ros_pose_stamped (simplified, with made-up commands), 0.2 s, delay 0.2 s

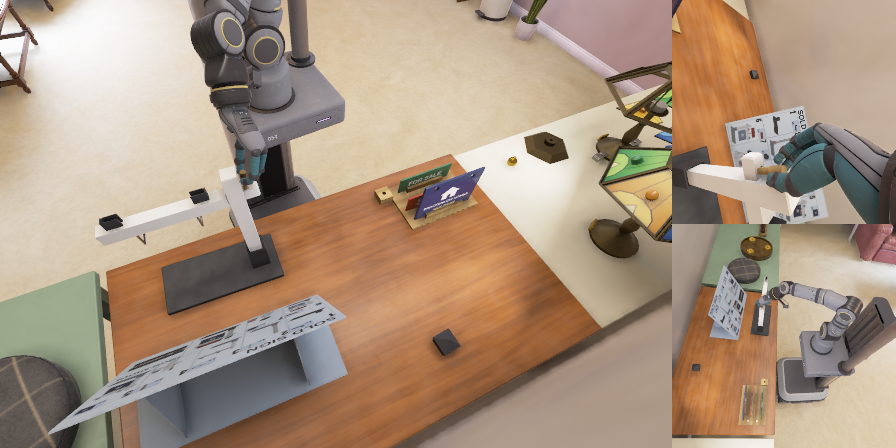R 432 -180 1042, 4 -38 -92, 98 22 -5, 13, tips 13 27 105, 18 53 106, 3 52 106. Base. Camera 874 -246 1515, -47 28 -84, 48 88 2
pose: {position: {x: 0.4316, y: -0.1803, z: 1.0423}, orientation: {x: 0.611, y: 0.768, z: -0.139, w: 0.137}}
gripper: {position: 0.0128}
thumb: {thumb_x: 0.0126, thumb_y: 0.0272, thumb_z: 0.1048}
index: {index_x: 0.0179, index_y: 0.0530, index_z: 0.1055}
middle: {middle_x: 0.0032, middle_y: 0.0522, middle_z: 0.1058}
base: {forward: 0.0000, left: 0.0000, turn_left: 0.000}

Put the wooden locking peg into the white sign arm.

pose: {position: {x: 0.4315, y: -0.1805, z: 1.0424}, orientation: {x: 0.611, y: 0.768, z: -0.139, w: 0.137}}
gripper: {position: 0.0205}
thumb: {thumb_x: 0.0126, thumb_y: 0.0212, thumb_z: 0.1048}
index: {index_x: 0.0179, index_y: 0.0545, index_z: 0.1056}
middle: {middle_x: 0.0032, middle_y: 0.0550, middle_z: 0.1058}
base: {forward: 0.0000, left: -0.0001, turn_left: 0.000}
